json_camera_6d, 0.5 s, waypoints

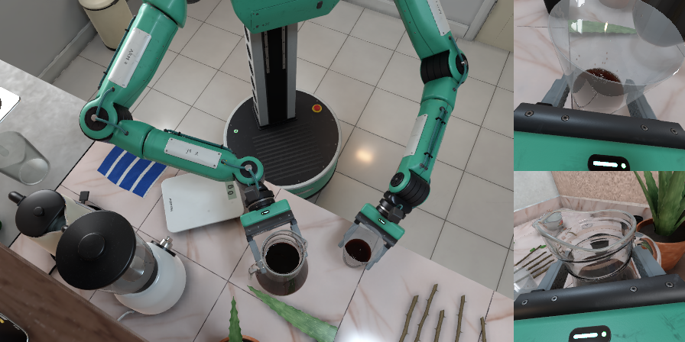R 57 193 842, 36 89 -29, -93 34 -9, 84. L 248 208 974, -57 80 18, -73 -60 34, 72. Camera 1046, -7 -42 -90
{"right": {"position": [0.057, 0.193, 0.842], "rotation": [-0.019, -0.300, -0.954, -0.934, 0.345, -0.090], "gripper": 0.084}, "left": {"position": [0.248, 0.208, 0.974], "rotation": [-0.381, -0.063, -0.922, -0.728, -0.595, 0.341], "gripper": 0.072}}

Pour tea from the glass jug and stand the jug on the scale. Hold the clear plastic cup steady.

{"right": {"position": [-0.023, 0.132, 0.872], "rotation": [-0.029, -0.307, -0.951, -0.892, 0.438, -0.114], "gripper": 0.076}, "left": {"position": [0.247, 0.207, 0.975], "rotation": [-0.384, -0.064, -0.921, -0.727, -0.594, 0.345], "gripper": 0.070}}
